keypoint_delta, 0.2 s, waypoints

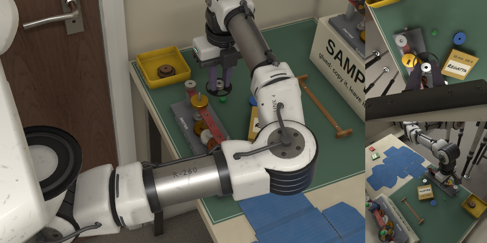R 88 788 843, 1 100 -1, 93 -1 37, 21. Base. Camera 908, 1 74 68, 100 -1 0

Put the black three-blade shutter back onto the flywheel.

R469487492519500508481500492 B500500500
